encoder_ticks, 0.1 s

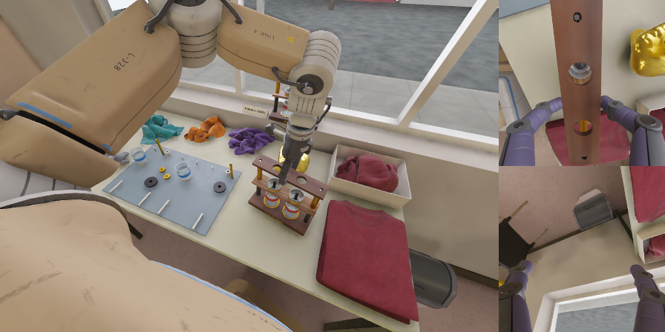R joints -25 133 37 103 -67 16 61, 460 -431 370, 40 -10 -91, 26 97 0, 126, tips 0 -74 146, 0 74 147. L joints 114 11 -117 86 -68 22 -15, 439 156 207, 0 0 -100, 100 2 0, 43, tips 0 30 146, 0 -30 146. Torso joints 437. Base. Head 36 48. Camera 91 45 626, 54 39 -74, 59 -81 0
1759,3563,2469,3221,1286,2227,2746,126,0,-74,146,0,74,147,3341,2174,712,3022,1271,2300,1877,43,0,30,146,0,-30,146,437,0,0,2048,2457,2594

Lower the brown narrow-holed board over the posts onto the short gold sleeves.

1759,3563,2469,3221,1286,2227,2746,126,0,-74,146,0,74,147,3342,2178,712,3027,1270,2299,1877,29,0,8,139,0,2,135,437,0,0,2048,2456,2594
